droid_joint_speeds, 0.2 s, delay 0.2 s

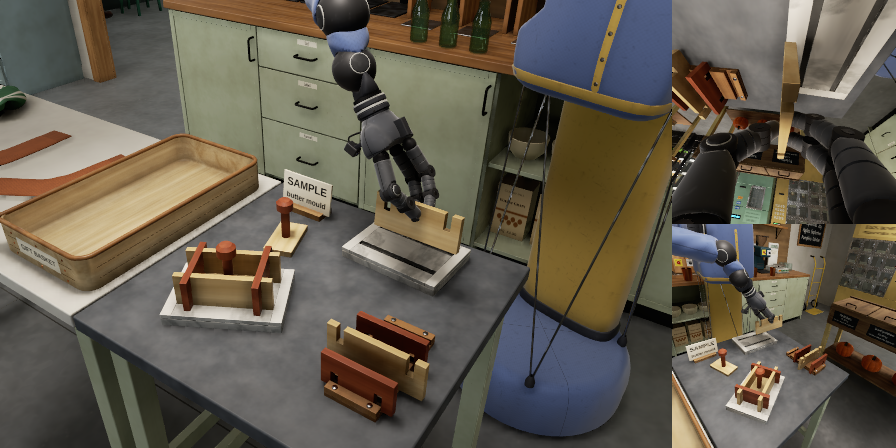R joints 89 35 -97 103 -50 14 -34, 746 55 963, -7 59 -80, -97 -24 -9, 5, tips 0 -15 175, 15 13 177, -15 13 177. Torso joints 723. Camera 1431 639 1493, -55 -64 -54, -76 64 1

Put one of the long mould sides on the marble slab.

[-0.16, 0.32, -0.03, 0.39, 0.12, -0.29, -0.07, 1.00, 0.000, 0.000, 0.000, 0.000, 0.000, 0.000, 0.000, 0.000, 0.000, 0.001]
